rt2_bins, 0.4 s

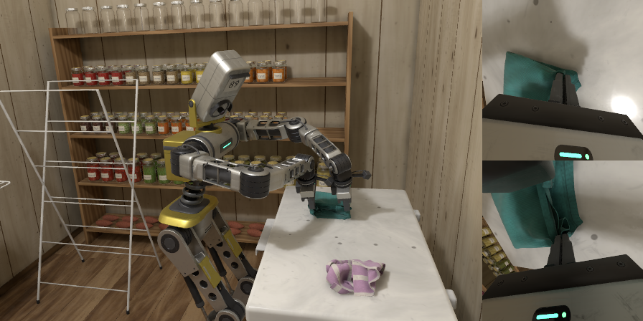R 433 42 892, 7 38 -92, 12 -92 -37, 2. L 560 60 893, 9 38 -92, 13 -92 -37, 4. Base. Camera 724 -1401 1535, -35 89 -30, 93 36 -4

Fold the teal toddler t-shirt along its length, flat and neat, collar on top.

0 129 121 125 128 128 129 213 129 120 124 130 127 128 214 128 128 128
